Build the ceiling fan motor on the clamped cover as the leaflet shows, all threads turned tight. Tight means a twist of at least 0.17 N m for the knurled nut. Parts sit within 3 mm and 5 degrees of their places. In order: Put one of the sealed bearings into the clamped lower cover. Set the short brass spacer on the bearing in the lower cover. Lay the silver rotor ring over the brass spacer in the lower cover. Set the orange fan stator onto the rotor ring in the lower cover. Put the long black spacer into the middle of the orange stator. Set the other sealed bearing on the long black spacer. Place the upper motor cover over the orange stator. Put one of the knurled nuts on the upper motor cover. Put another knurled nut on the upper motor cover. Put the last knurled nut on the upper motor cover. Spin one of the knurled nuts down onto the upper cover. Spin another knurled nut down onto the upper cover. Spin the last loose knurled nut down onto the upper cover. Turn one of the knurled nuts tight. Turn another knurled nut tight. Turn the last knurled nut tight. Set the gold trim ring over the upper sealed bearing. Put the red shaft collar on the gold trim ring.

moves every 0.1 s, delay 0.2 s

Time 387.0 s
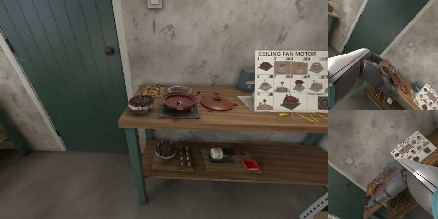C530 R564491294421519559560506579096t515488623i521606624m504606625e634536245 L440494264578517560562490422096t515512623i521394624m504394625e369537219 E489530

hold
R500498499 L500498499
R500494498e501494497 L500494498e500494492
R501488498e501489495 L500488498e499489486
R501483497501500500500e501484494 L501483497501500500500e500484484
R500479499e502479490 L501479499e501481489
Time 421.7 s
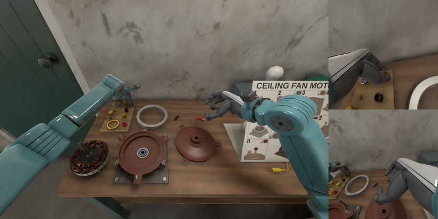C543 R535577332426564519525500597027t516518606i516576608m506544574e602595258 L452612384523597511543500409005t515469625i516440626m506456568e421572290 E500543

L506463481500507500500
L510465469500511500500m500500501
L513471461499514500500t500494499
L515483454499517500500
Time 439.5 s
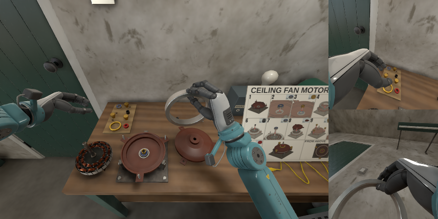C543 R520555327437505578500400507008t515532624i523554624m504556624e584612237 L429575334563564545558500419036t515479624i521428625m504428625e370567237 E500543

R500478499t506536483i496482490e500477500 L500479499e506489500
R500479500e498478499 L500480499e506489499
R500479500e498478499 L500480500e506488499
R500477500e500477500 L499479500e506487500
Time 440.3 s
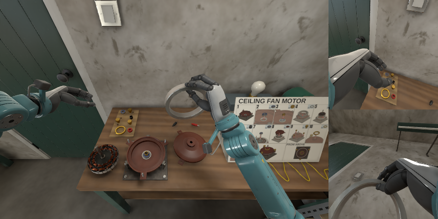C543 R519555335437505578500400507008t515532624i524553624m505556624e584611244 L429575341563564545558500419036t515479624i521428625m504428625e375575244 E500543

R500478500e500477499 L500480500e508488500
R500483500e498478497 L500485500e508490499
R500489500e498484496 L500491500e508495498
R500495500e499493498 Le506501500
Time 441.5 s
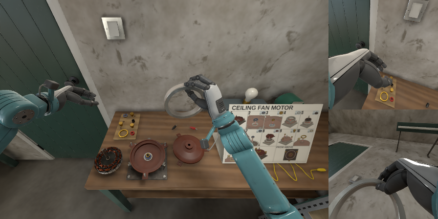C543 R519558339437505578500400507008t516532624i523554624m504556624e583611246 L429578345562564545558500419036t515479624i521428625m504428625e379580247 E500543

Le483467497
L500499499499500500500e486469499
Le489472499
L500500499500500500500e491475499
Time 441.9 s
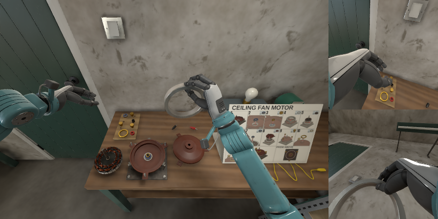C543 R519557339437505578500400507008t516532624i523554624m504556624e583611246 L429577345562564545558500419036t515479624i521428625m504428625e373571246 E500543

L506501498504501501500e495486499
L516503494508502504500
L525505491512503506500
L531506490515504507500
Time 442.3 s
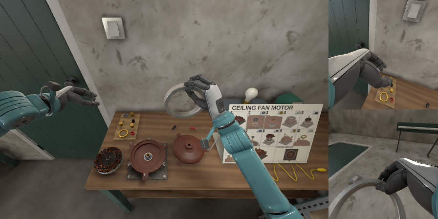C543 R519557339437505578500400507008t516532624i523554624m504556624e583611246 L432578344561564547557506418036t515479624i521428625m504428625e370562246 E500543

L533506490516504507500
L533506489517504507500
L532506489517504507500
L532506489517504507500e519532498
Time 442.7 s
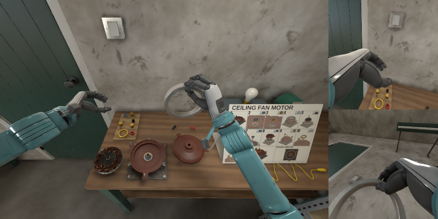C543 R519557339437505578500400507008t516532624i523554624m504556624e583611246 L443580341558559556552527419036t515479624i521428625m504428625e373571247 E500543

L533506490516504507500
L533506490516504507500
L533506489517504507500
L532506489517504507500
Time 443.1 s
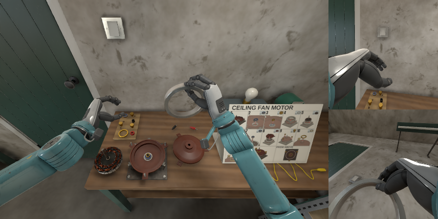C543 R519557339437505578500400507008t516532624i523554624m504556624e583611246 L457583337556551566543550425036t515479624i521428625m504428625e381585246 E500543

Rt506537482m500497499 L532506490517504507500e524525492
L532507490516504508500
L532507490516504508500
L532506490517504507500
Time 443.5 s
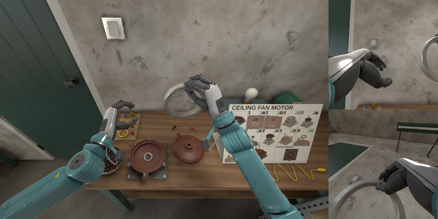C543 R519557339437505578500400507008t516532624i523554624m504556624e583611246 L472585333555539574531573439036t515479624i521428625m504428625e395600242 E500543

L532507490517504507500e525516494
L532507490516504507500
L532506490516505507500
L532506491517504508500
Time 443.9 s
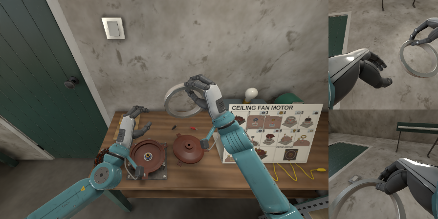C543 R519558339437505578500400507008t516532624i523554624m504556624e583611246 L486588330556526579519588457036t515479624i521428625m504428625e405607240 E500543

L532507491517504508500e510500520
L532506490517504507500e508498525
L529506491515504507500e510498522
L527505492514504506500e512499518
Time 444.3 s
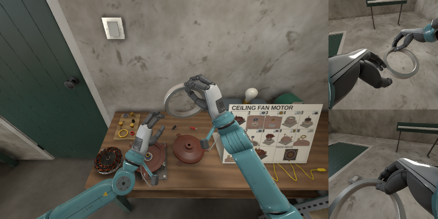C543 R519558339438505578500400507008t516532624i523554624m504556624e583611246 L498590326558515580508597476036t515479624i521428625m504428625e410608244 E500543

L519503494510503505500
hold
L501500499
hold
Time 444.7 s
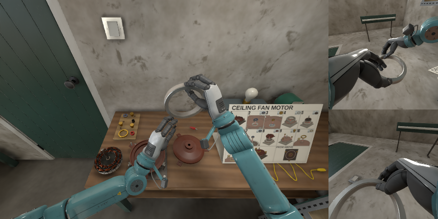C543 R519558339437505578500400507008t516532624i523554624m504556624e583611246 L508592323560506580500600493036t515479624i521428625m504428625e414608251 E500543

hold
L505502506501499500500
L510503513503497499500
L514503519504496499500
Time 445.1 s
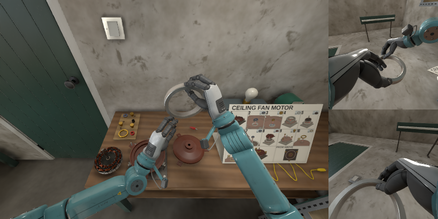C543 R519557339437505578500400507008t516532624i523554624m504556624e583611246 L509592324560506580499600493036t515479624i521428625m504428625e415608252 E500543

L515503521504496500500
L515503519504497500500
L513502517
L511501515501499500500
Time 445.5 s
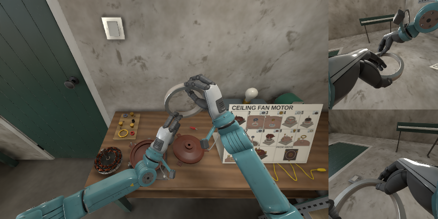C543 R519558339438505578500400507008t516532624i523554624m504556624e583611246 L514593333556500583501600499036t515479624i521428625m504428625e425608259 E500543

L508500512
L505500507
hold
hold
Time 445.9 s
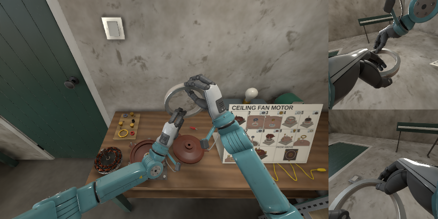C543 R519558339437505578500400507008t516532624i523554624m504556624e583611246 L518594338555499583501600500036t515479624i521428625m504428625e429607262 E500543

hold
hold
Lt500495500i500504500m500505500
hold
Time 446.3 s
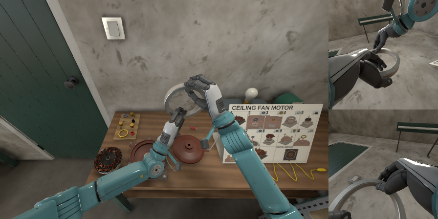C543 R519558339437505578500400507008t516532624i523554624m504556624e583611246 L518594338555500583501600500036t515479624i521428625m504428625e430607263 E500543

Li500504500m500505500
Lt500496500i500504500m500505500
Li500504500m500505500
Lt500496500i500504500m500505500
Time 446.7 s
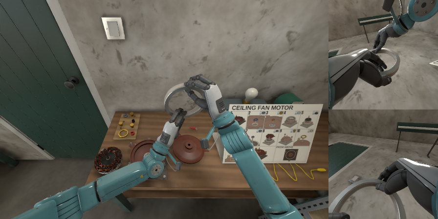C543 R519558339437505578500400507008t516532624i523554624m504556624e583611246 L518594338555500583501600500027t515474624i521432625m504433625e430607263 E500543

Lt500496500i500504500m500505500
Lt500496500i500504500m500505500
Lt500496500i500504500m500505500
Lt500501500i500505500m500505500
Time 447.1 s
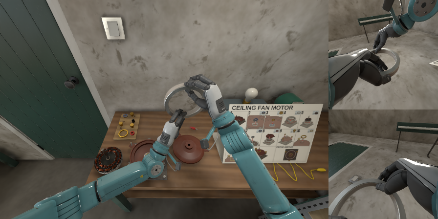C543 R519558339437505578500400507008t516532624i523554624m504556624e583611246 L518594338555500583501600500016t515470624i521438625m504440625e430607263 E500543

Li500505500m500501500
Li500505500
Li500505500
Lt500492498i500504498m500504498
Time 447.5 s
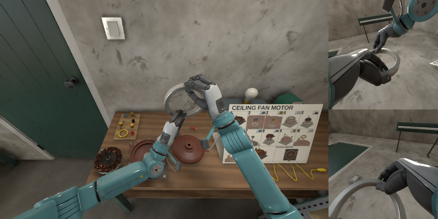C543 R519558339437505578500400507008t516532624i523554624m504556624e583611246 L518594338555500583501600500013t515471624i521443626m504442626e430607263 E500543

Lt502480494i499511495m500508497
Lt503469488i499518491m500511495
Lt504468486i499520490m500511494
Li498521490m501512494
